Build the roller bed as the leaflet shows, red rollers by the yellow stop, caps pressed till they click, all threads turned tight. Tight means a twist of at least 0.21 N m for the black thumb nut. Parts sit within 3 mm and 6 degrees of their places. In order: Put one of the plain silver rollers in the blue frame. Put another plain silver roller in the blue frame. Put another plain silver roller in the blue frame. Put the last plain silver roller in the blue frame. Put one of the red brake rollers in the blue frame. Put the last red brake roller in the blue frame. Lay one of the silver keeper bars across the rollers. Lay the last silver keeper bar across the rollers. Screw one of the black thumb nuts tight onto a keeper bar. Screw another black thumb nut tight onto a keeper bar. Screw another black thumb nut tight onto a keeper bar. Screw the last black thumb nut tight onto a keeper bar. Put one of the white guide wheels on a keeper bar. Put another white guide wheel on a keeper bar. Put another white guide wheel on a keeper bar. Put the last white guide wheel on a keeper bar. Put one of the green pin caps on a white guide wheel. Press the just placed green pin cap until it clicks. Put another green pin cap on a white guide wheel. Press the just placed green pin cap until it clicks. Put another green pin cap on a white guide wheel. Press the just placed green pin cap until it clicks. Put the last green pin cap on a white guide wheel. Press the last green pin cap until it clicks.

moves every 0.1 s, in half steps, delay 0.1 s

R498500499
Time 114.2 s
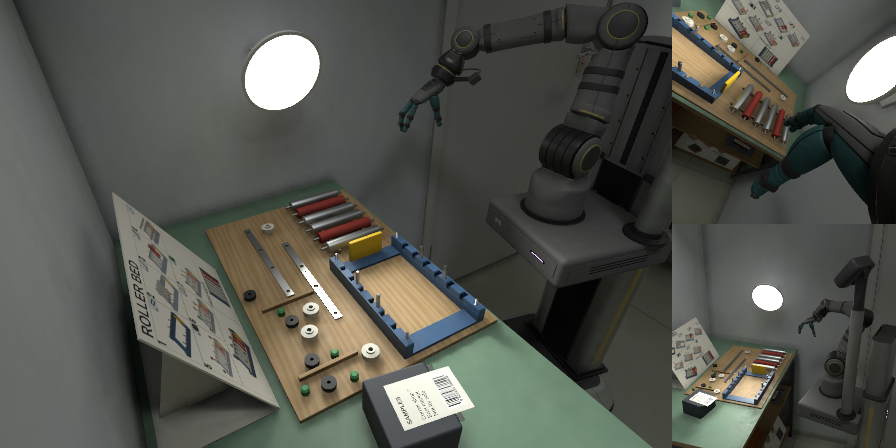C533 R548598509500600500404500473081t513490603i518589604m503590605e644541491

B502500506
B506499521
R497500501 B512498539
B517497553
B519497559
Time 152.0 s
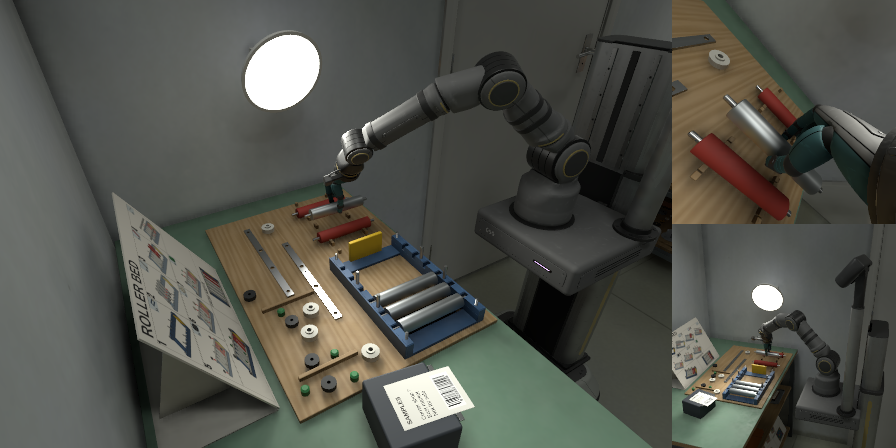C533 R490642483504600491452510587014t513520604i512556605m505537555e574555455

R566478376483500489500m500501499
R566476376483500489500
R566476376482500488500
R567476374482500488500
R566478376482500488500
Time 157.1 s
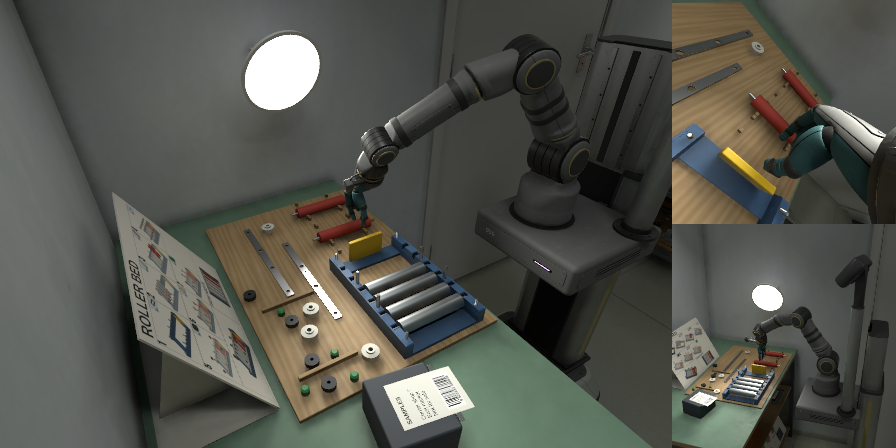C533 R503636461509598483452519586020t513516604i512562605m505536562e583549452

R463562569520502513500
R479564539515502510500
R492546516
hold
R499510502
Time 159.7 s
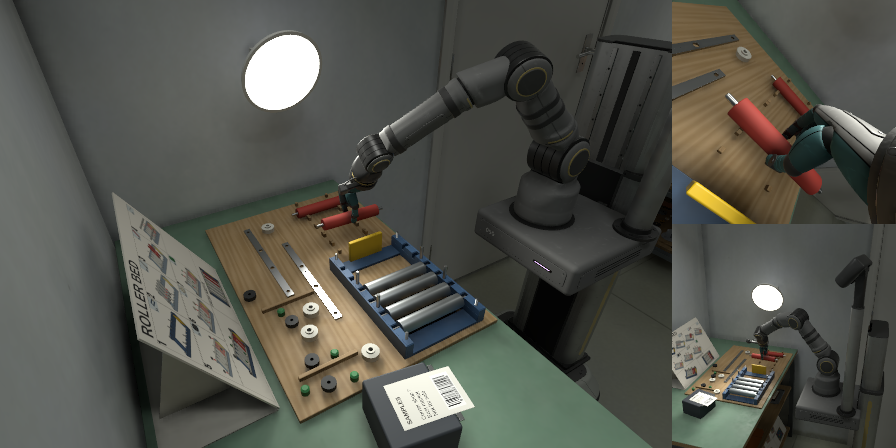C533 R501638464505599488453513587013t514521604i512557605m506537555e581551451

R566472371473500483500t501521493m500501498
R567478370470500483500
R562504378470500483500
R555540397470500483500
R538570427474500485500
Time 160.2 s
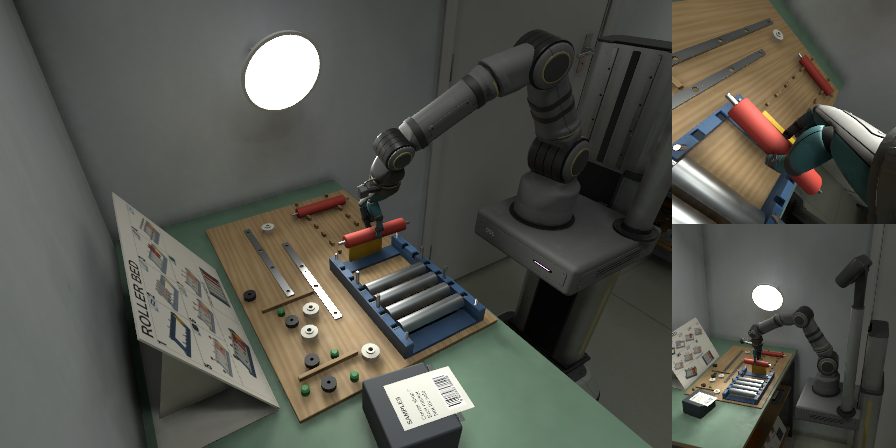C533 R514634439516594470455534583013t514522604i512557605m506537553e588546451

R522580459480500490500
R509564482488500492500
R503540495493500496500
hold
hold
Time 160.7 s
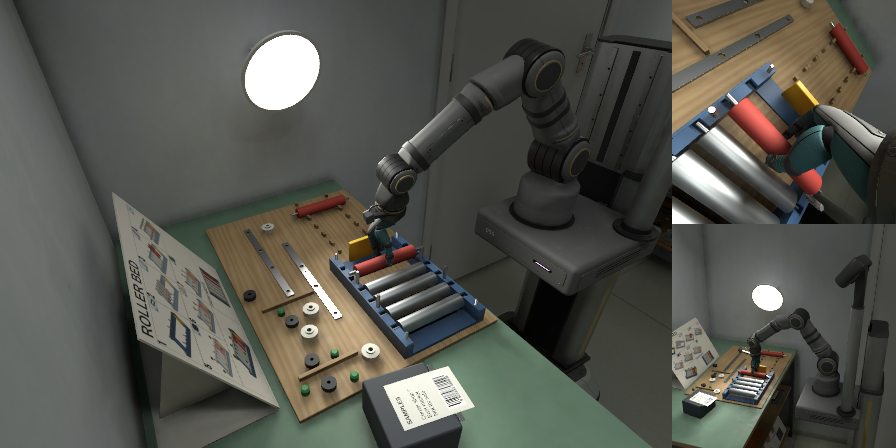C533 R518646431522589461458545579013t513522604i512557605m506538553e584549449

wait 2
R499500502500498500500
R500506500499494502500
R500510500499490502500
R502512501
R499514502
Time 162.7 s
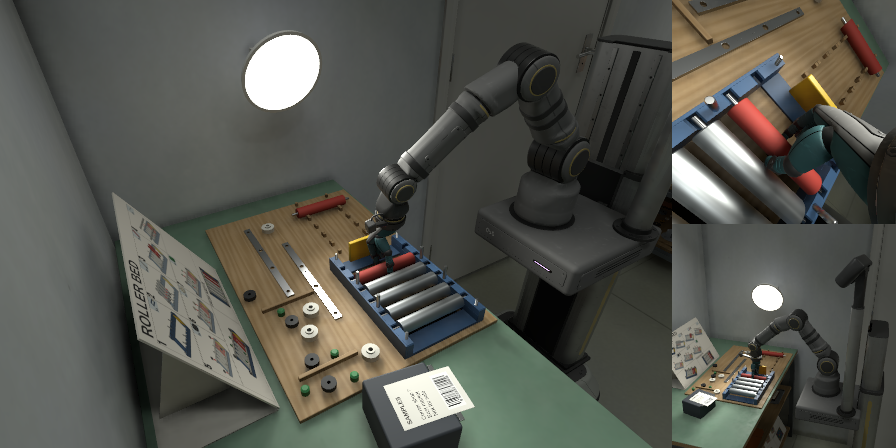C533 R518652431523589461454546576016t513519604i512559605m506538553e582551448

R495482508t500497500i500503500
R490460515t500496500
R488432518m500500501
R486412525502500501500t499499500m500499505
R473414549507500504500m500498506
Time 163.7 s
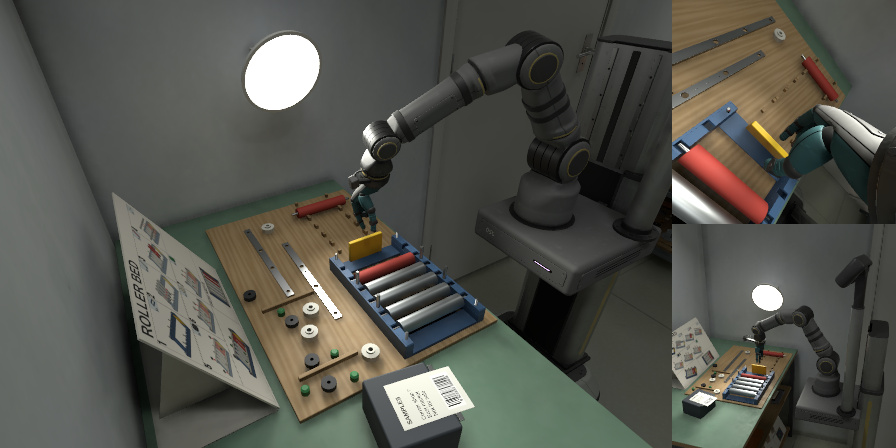C533 R509634448519592467453538580020t513516604i512563605m506536561e585547454

R434484624518502509500
R433482626517502511500
R433482626517502511500
R433482626517502511500
R434484624518502509500
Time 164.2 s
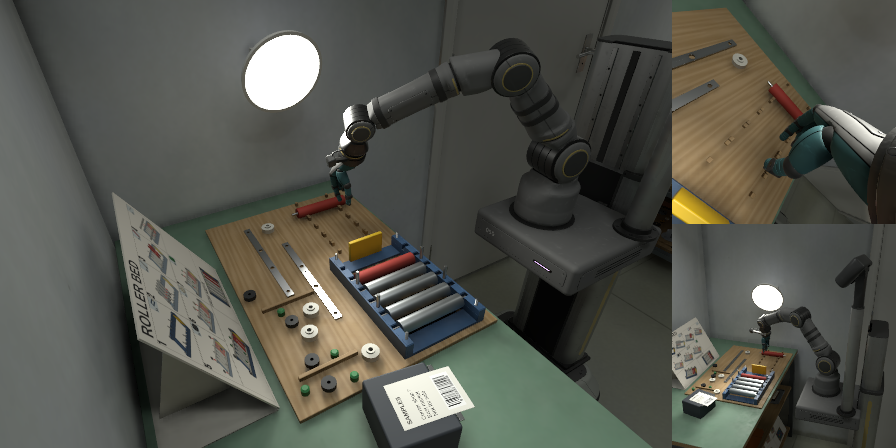C533 R494630476512597478452525584020t513517604i512563605m506536562e578551458

R434486624518502509500
R436504621518502509500
R442528612518502512500
R455564585517502511500
R470592554515500510500
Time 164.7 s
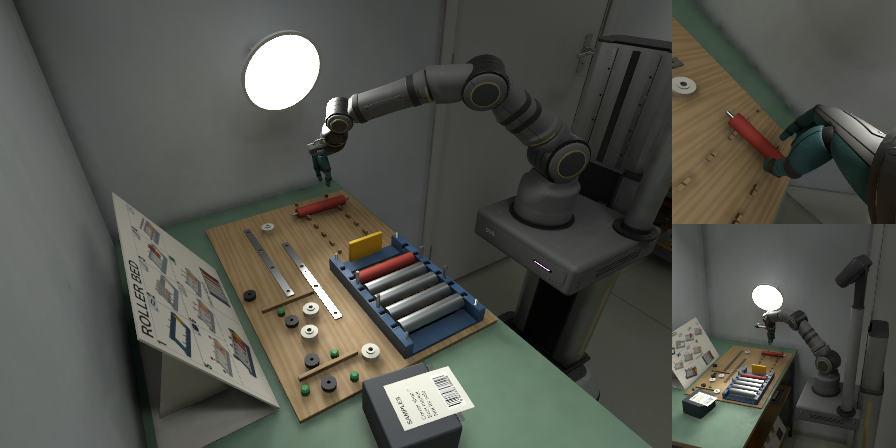C533 R482631500506599490452511587020t513517604i512563605m506536562e568559464

R485596526512500508500
R493582510
R499552502
hold
hold
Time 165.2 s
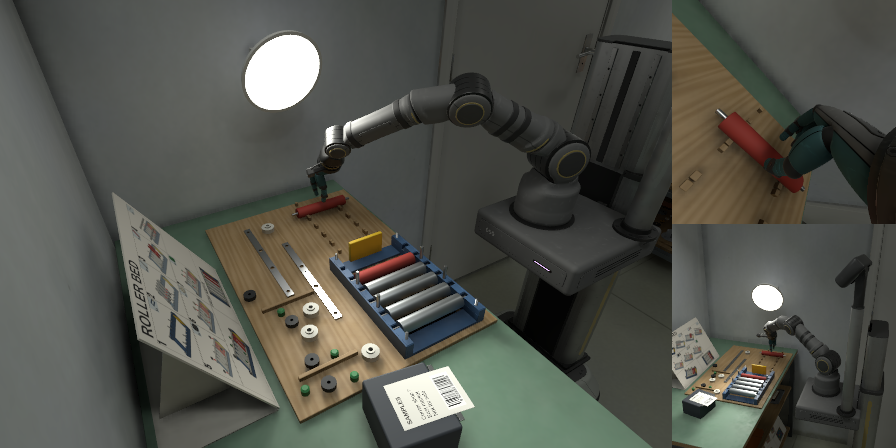C533 R479646505502600496452504588020t513517604i512563605m506536562e562568464

hold
hold
R500514500
R500528500t500503500i501496500
R500540500t500505500i501494500
R500540500i500494500
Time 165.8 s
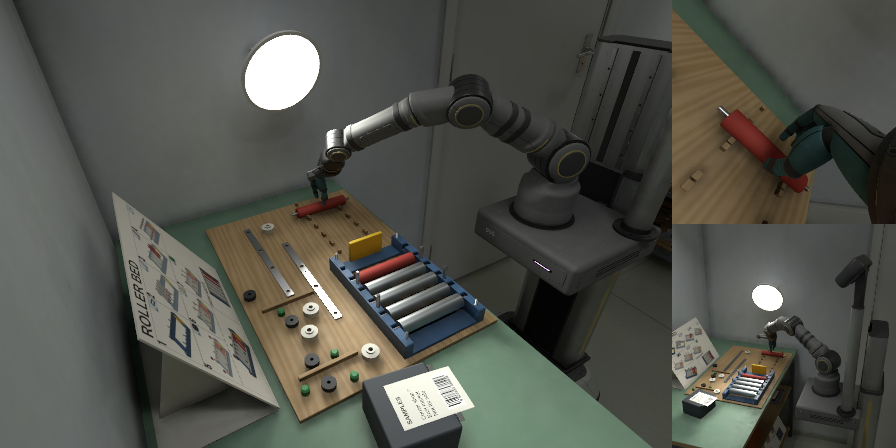C533 R479648505502600496452504588020t513517604i512563605m506536562e562569464

R500528500t500504500i500494500
Rt500501500i500499500
Rt500508499i501491498
Rt501516496i502483495m500500498
Rt502522493i503477492m500500497
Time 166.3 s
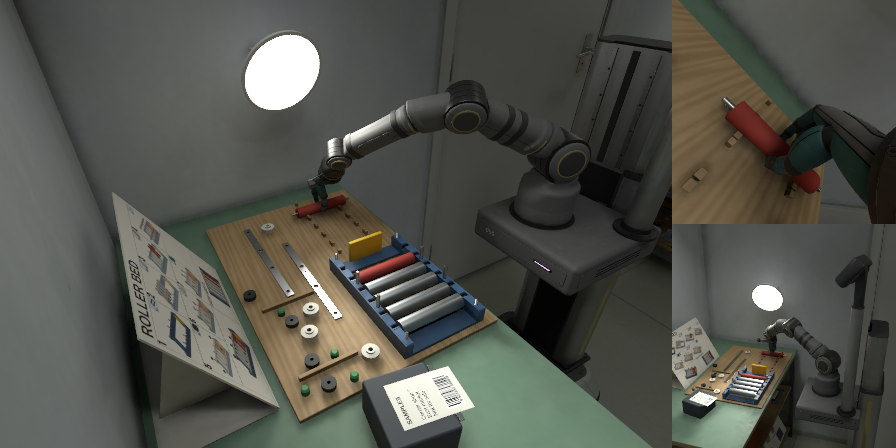C533 R479653505502600497452504588015t513520605i513559606m506536562e560571464

Rt502522493
R501488498t502522493i504477492m500500497
R502464497e512478503
R511440479m500500497e523460494
R527426451e540440476
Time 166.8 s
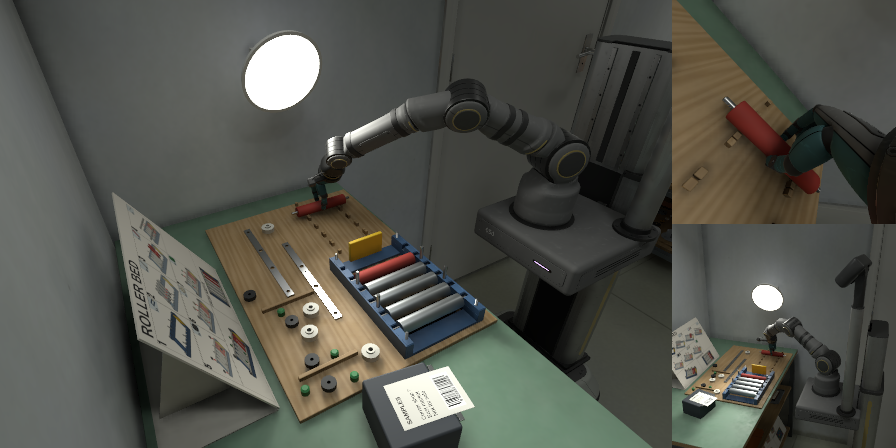C533 R479651505502600496452504587013t513521605i512557606m506536557e561571464

R543430418e553432455
R556444395m500500498e560434444
R564460379e564440441
R567468374
R569472371m500501499
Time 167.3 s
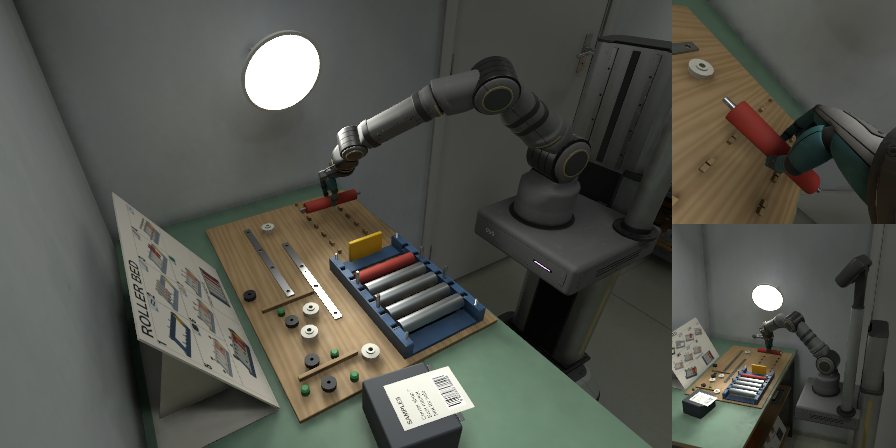C533 R488640488501600496452504587013t513521605i512557606m506536554e570558456

R569472371
R569472371
R569472371
R569476371498500499500
R569482371
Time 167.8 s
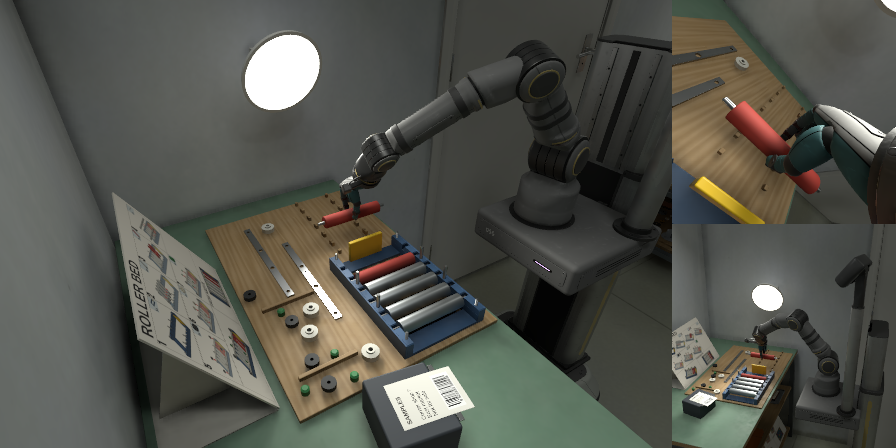C533 R501634462501600496452504587014t513521605i512557606m506537554e584550447

R564504382
R553540399
R539568428499500497500
R523576458
R509562482
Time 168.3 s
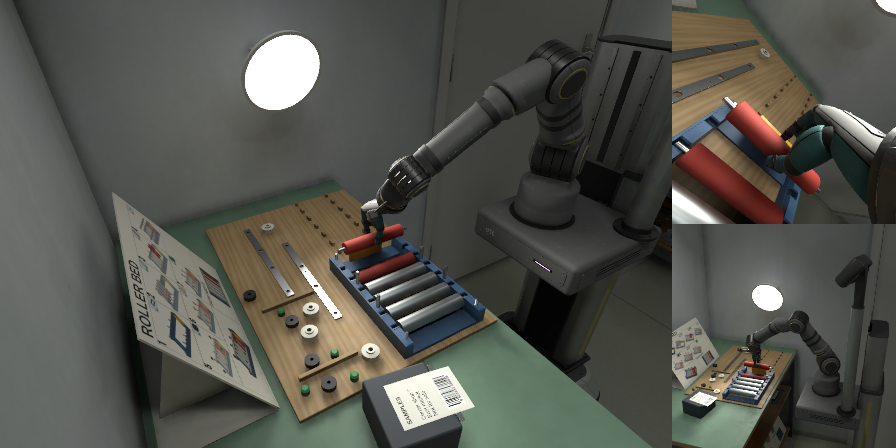C533 R512638442501600496452504587014t513521605i512557606m506537554e591549440

R503536495
hold
hold
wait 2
R499502502
R499506502
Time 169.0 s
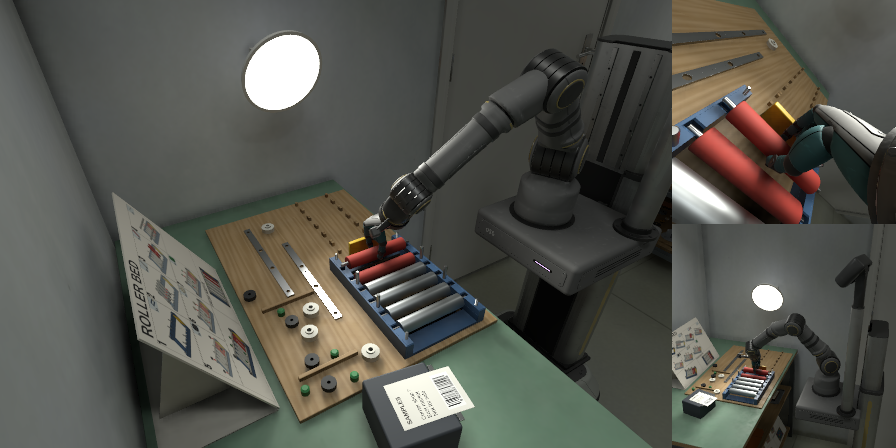C533 R513646440502600496452505587014t513521605i512557606m506537554e589552437

R499510502
R499512502
R499514502
R499514502
R500514500
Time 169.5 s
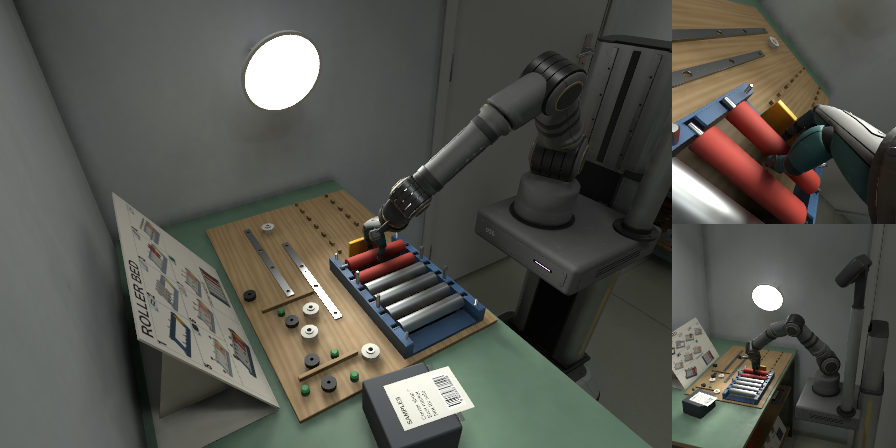C533 R513648440502600496452505587014t513521605i512557606m506537554e588553436

R500514500
R500512500
hold
R500504500
hold
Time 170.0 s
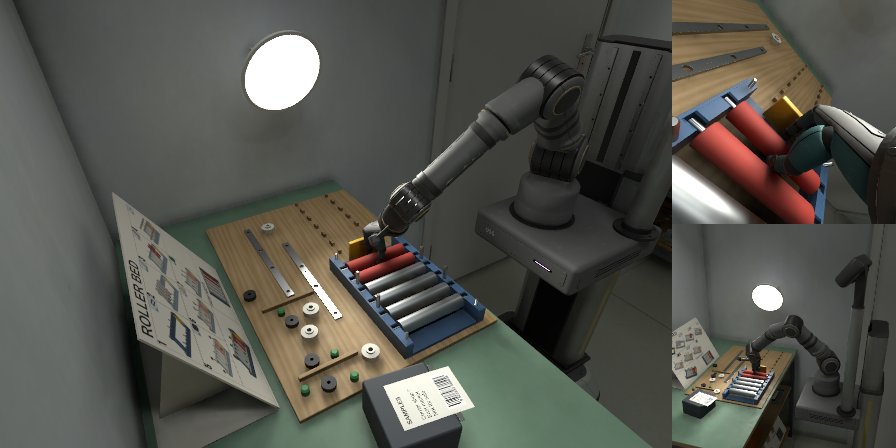C533 R513651440502600496452505587014t513521605i512557606m506537554e587554435

Rt501522493m500501499
hold
R499500502t501520494i504479493
Rt500509498i502490498
Rt500499500i499500500m500499501
Rt500499500i499501500
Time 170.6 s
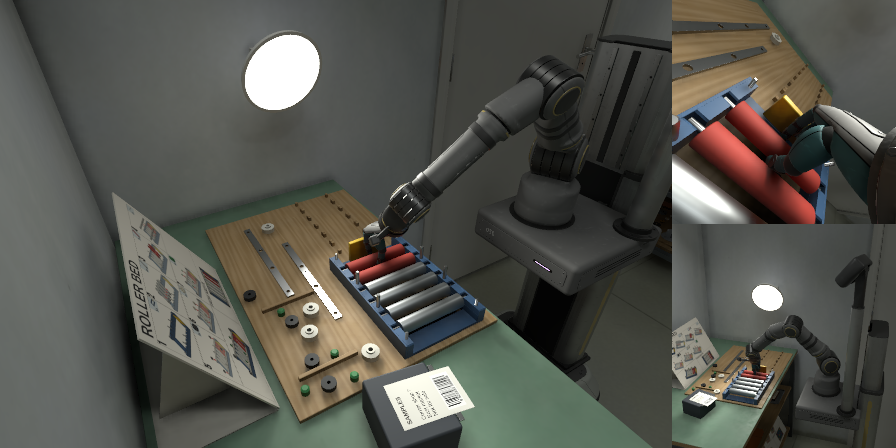C533 R513651440502600496452505587014t513521605i513557606m506538553e587554435

R500502500t500498500i499501500
Rt500498500i500502500
R500500500t500496500i500503500
R500484500t500495500i500503499
R499462502t500494500
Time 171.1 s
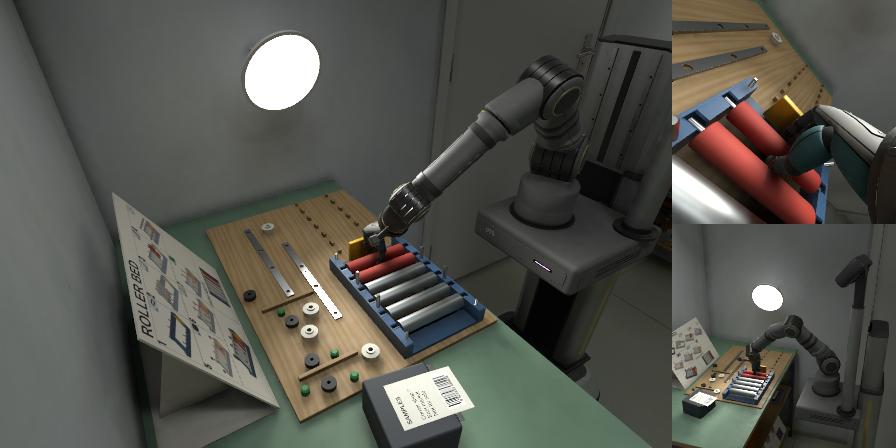C533 R513651440502600496452505587016t513520604i512561606m506537554e587554435

R499432502t500493500i500503499
R498406503t500494500
R499402502t500500501i501500500m500499504
R499410502t500502500m500499506
R499436502t500503500i500498500m500499506
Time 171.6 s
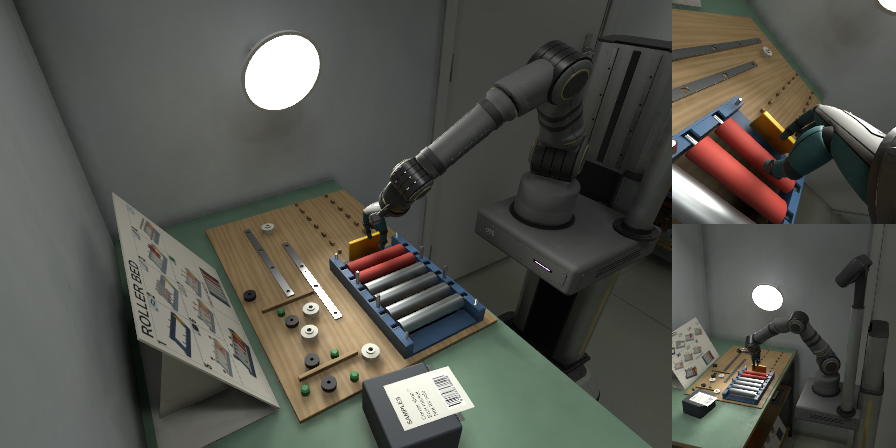C533 R513636440502600495451505587023t513514605i513563605m506536556e591549440

Rm500500505
hold
R500496500t500501500
hold
hold
B500499500
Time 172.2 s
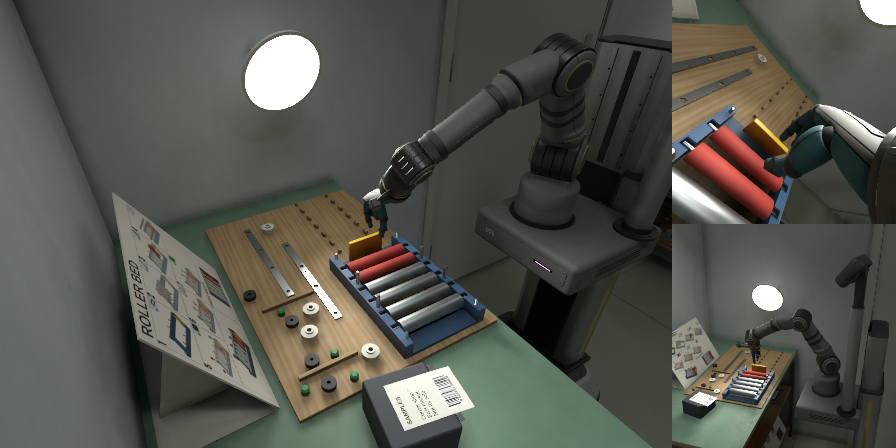C533 R513630440502600496452505587019t513517604i512561605m506536562e594546442

B500492500
B500479501
B501465501
B501454500
B500445500
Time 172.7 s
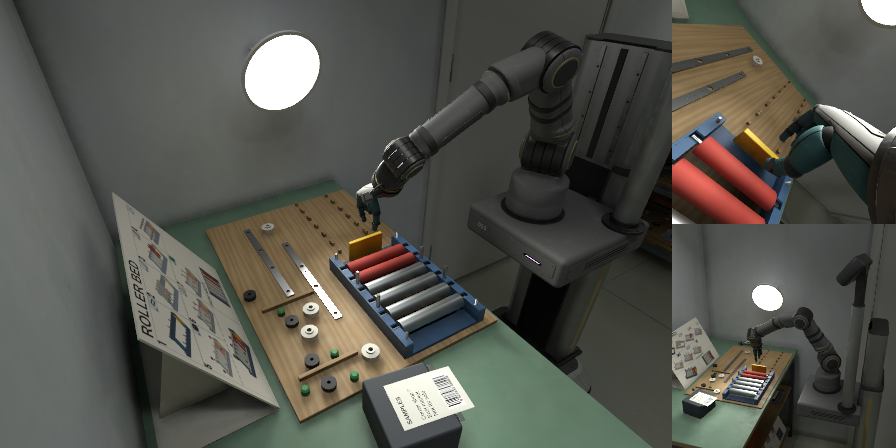C533 R510630446502600496451505587019t513517604i512561605m506536562e590546449

B500438500
B501433500
B501432500
B501434500
B500439500
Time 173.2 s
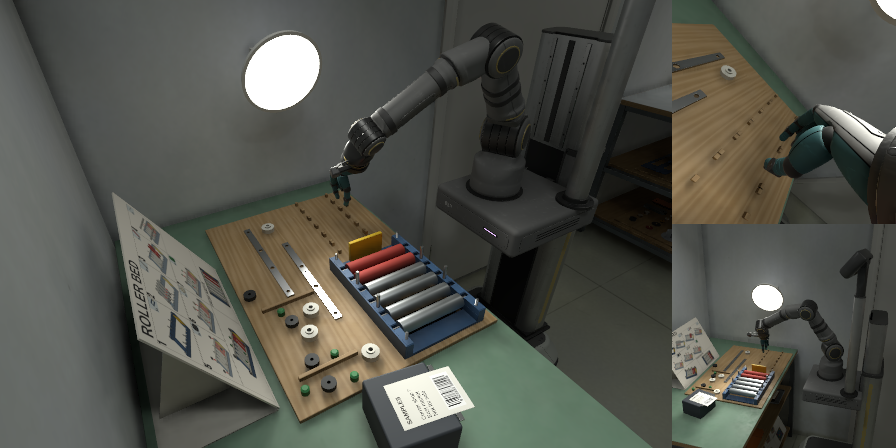C533 R493630477502600496451505587019t513517604i512561605m506536562e575546476

B500447500
B500457500
B501470500
B500483501
hold
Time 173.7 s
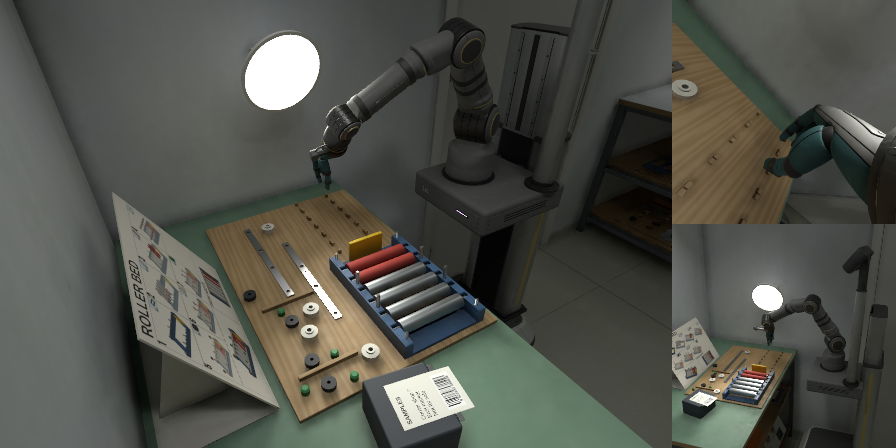C533 R482630496502600495451505587019t513517604i512561605m506536562e563546498

hold
hold
hold
hold
Ri500501501
Rt500494501i500508502
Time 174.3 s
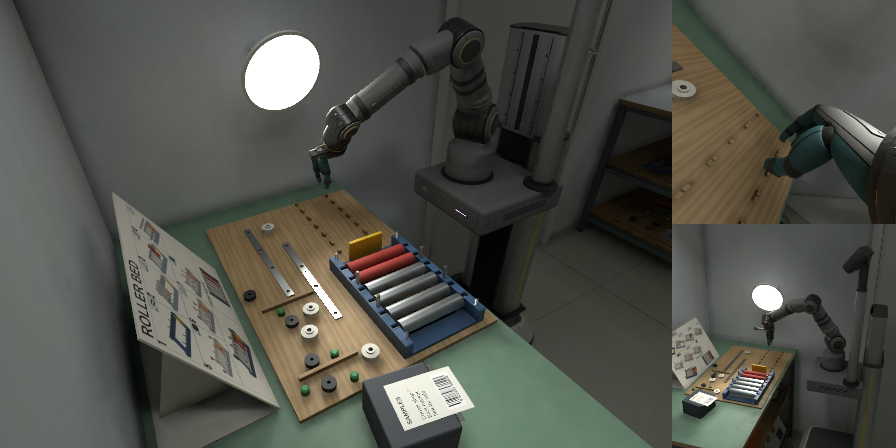C533 R482630497502600496451505587019t513517604i512561605m506536562e563546499

Rt500484501i500517501
Rt500477500i501521499
Rt500478498i501519497
hold
hold
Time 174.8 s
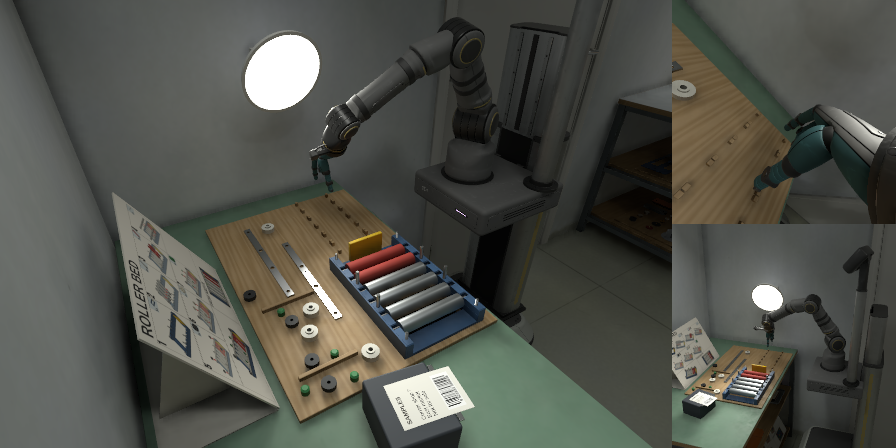C533 R482630497502600496451505587052t513496605i513584605m506536562e563546499

hold
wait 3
R500492500t500506501i500495501
R498486499
R497482498i500496501
R495484497500498500500t500503500i500496499
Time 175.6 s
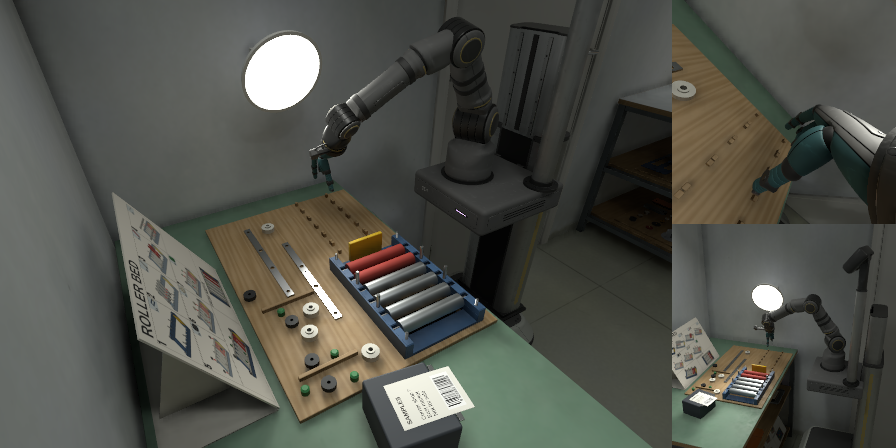C533 R482629497502600496451505587054t513494604i513585605m506536562e563546499

R491490492500492500500t500505497i500490491
R486496484500482500500t500510492i500489490
R478506471500470500500t500509490i500496494
R469514459502460501500t500503494i500498495
R463522450502454501500t500502497i500500499
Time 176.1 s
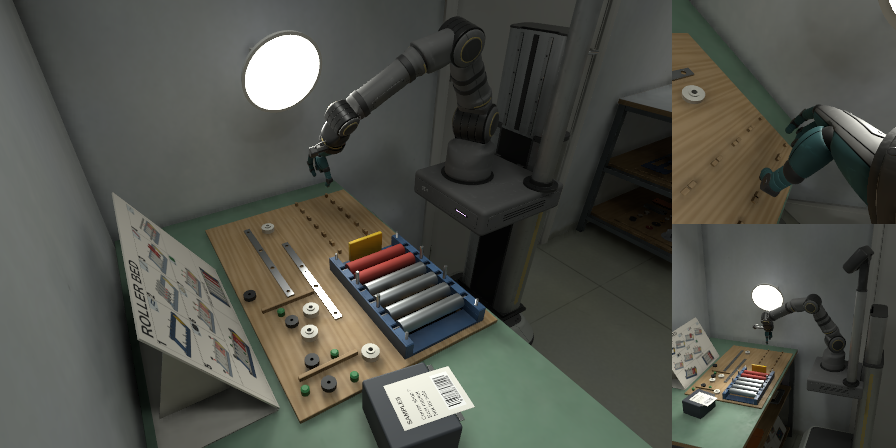C533 R480628494503600496445505583037t513505598i513572596m506536562e563546500

R459526445501450503500t500503501i500494498
R458528444499448502500t500501498i500499499
R458528444499446502500t500502500i500497500
R458528444501446503500t500506499i500495499m500500498
R459526442501446503500t500500498i500500498m499500501
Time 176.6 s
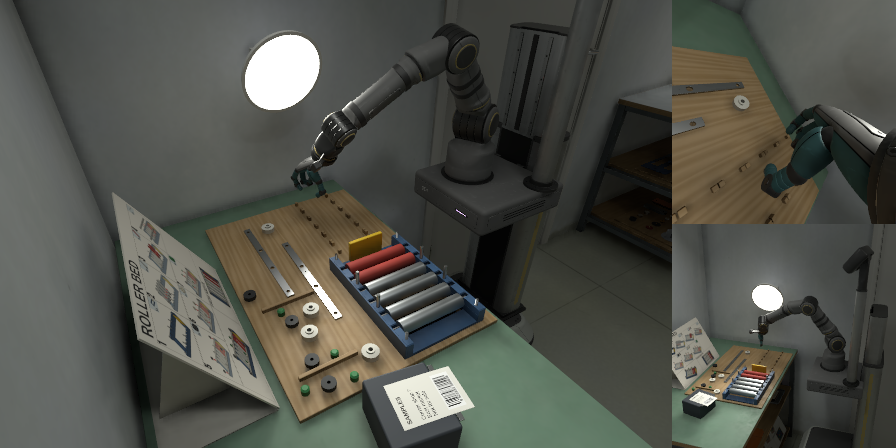C533 R472633484503600498420504560033t513508595i513570594m506536562e559549497

R458528444501448503500t500504496i500496498
R458526444499448502500t501507496i501493498
R458528444499448502500t501509497i501494499
R458526444499446502500t500505499
R458526444499446502500t499502499i500497499m500500499
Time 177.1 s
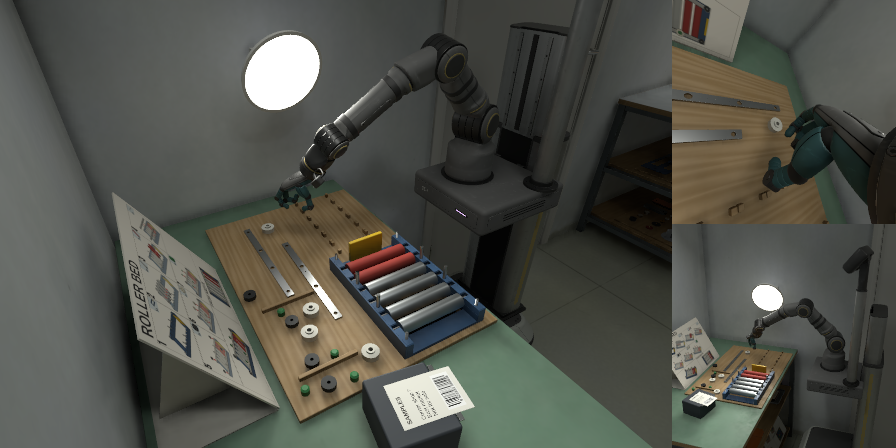C533 R464638472503600499404503528020t514516591i514561591m505536563e553554496

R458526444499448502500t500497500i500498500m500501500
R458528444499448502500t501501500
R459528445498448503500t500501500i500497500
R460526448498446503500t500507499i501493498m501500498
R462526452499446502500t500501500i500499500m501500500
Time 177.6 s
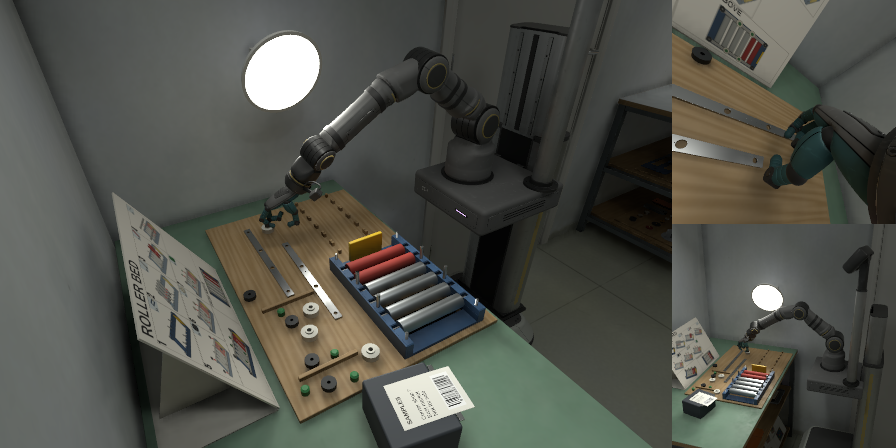C533 R456644461502600501400502492017t514518590i514559591m505537563e543561498

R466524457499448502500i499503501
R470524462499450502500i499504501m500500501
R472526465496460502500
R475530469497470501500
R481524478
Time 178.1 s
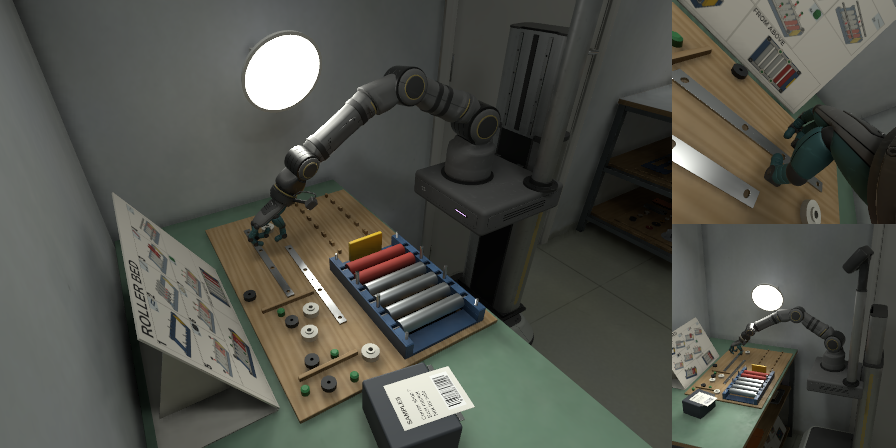C533 R449649452500600501409501458016t514519590i514559591m506537562e533571503

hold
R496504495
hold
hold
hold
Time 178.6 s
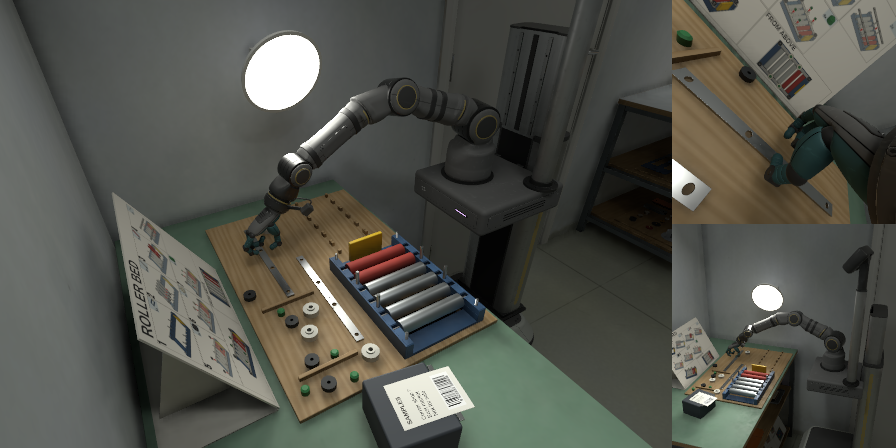C533 R447652449500600500413500451016t514519590i514559591m506537562e530577504

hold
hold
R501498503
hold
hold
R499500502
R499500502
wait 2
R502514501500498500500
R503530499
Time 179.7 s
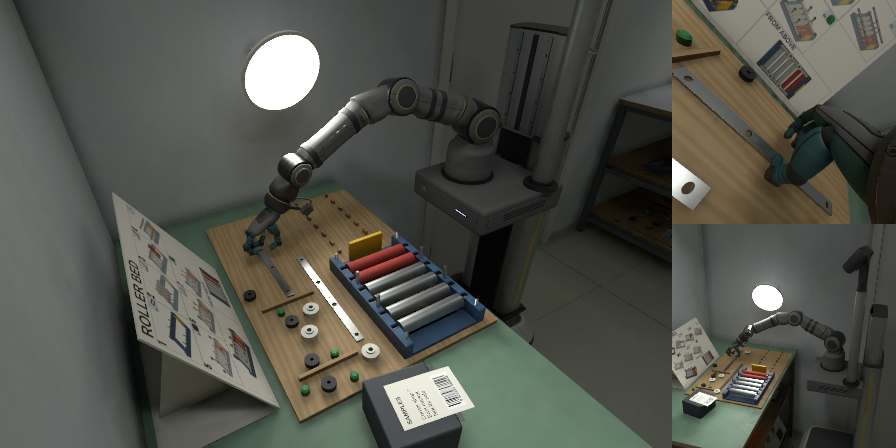C533 R447652449500600500413500452016t514519590i514559591m506537562e530577504

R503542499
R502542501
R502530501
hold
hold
